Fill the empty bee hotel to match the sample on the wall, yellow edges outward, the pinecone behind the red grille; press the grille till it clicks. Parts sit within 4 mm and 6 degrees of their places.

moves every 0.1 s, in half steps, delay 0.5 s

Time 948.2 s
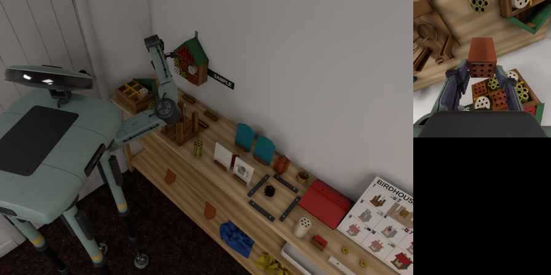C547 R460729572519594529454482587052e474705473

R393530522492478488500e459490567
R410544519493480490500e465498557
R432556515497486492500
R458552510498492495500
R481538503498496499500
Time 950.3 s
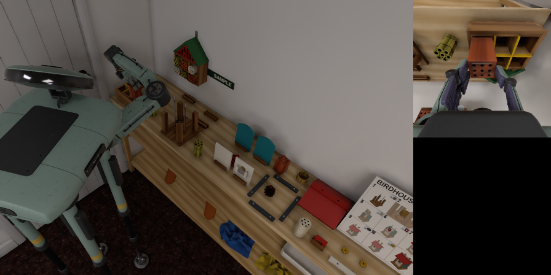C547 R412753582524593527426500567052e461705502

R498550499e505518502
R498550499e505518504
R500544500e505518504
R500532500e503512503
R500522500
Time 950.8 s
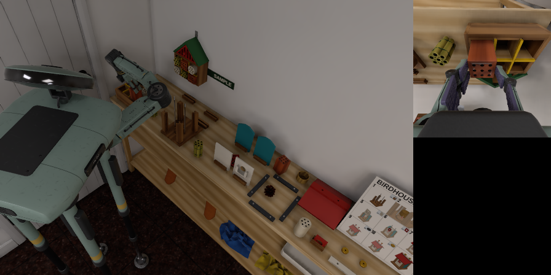C547 R412759582524593527426500567052e462708503

hold
hold
hold
R500502500498500499510
R500502500500500500507
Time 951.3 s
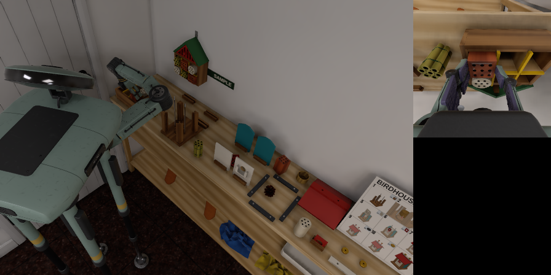C547 R412771582524593527426500567052e463712504

hold
hold
hold
hold
R500486500
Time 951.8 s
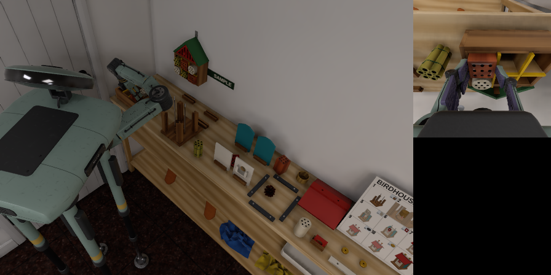C547 R412771582524593527426500567056e463713504

R501472498
R504460495502508505500
R510458493505516509507
R515466491507526514500
R518480489508532517500e517498472
R519494487509534519500e520504470
R518498489509534519500e519506472
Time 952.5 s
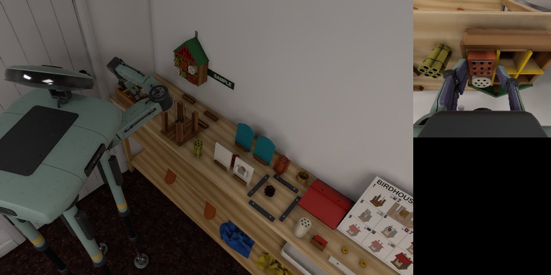C547 R412769582524593528426499567059e463712503

R519500487507534519500
R519500487507536519500
R519498487508536517500
R521498488508536517500
R519500487505534518500
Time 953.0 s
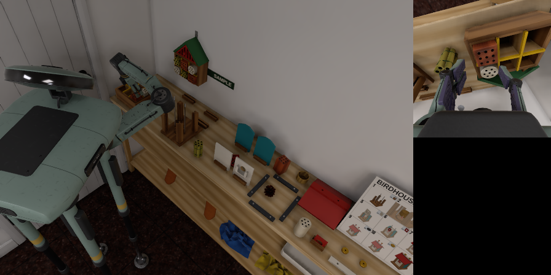C547 R416762580518594529444486581066e467711497

R519500487505536518500e515508472
R521498488505536518500e513504471
R521498488505536518500
R520500485503536517500
R520500485503536517500
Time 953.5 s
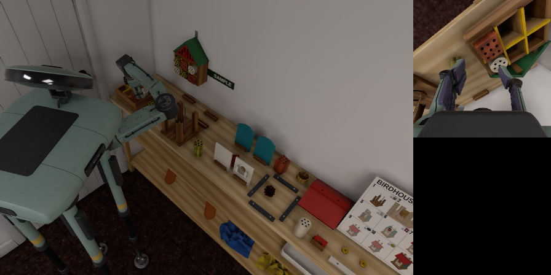C547 R421761576512594530478473594066e473715489

R519500487503536517500
R521500488503536519500e511506472
R519500487501536518500
R521498488501536518500
R519500487503534519500
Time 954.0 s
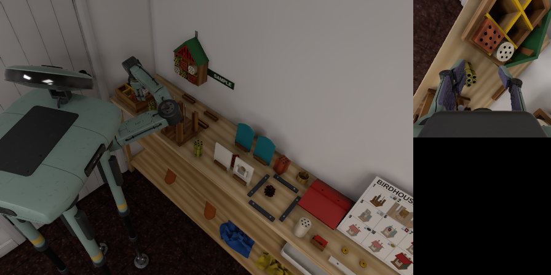C547 R426761573507595531510468594066e476717483

R519500487503534519500
R519500487501534518500
R519498487500536520500e508508473
R519500487500536520500e507506470
R519500487500534520500e506508472
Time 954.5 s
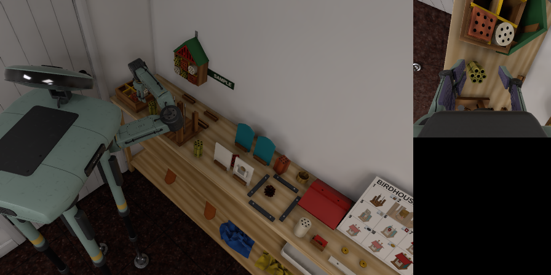C547 R431761569502595532545471584066e478719476

R519502487499532522500e505512474
R520502489499532522500
R518508490497532521500
R514512493496530518500
R509518500499520513500
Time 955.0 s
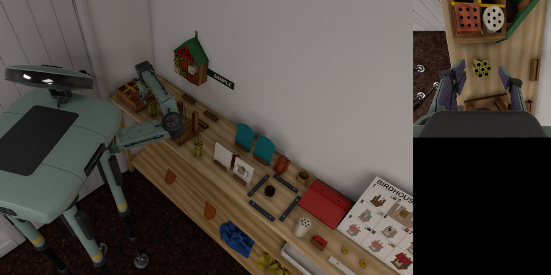C547 R436761566496594533574480565066e481722468

R505520502499512506500
R501514503
hold
R498500499500500500500
hold
